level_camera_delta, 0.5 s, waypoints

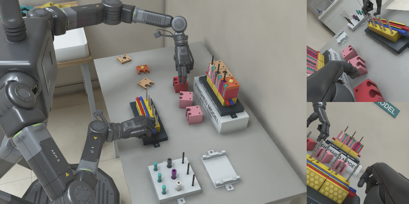R -23 977 893, 56 79 26, 75 -62 23, 11, tips 17 28 106, 18 63 108, 7 44 64, -10 43 57, -22 41 51. L 110 955 1213, 1 100 0, -17 0 99, 79, tips 15 0 124, 23 -94 126, 7 -94 125, -10 -40 66, -22 -39 60. Base. Camera 1037, -1 68 73, 100 1 0

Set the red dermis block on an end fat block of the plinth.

R522468469494495511501t500500500i499503500m500499509r500498508l501497508 L500500500500500500501t500500500i500500500m500500500r500500500l500500500 B500500500
